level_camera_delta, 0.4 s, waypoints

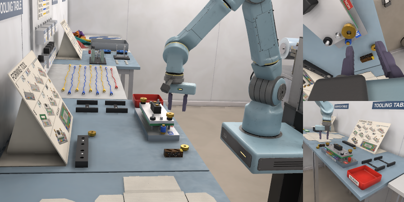R 95 362 1214, 0 100 0, 99 0 -14, 38. Base. Camera 480, 2 27 96, 100 -7 0

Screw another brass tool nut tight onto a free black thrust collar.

R519508457500416500500 B500500500
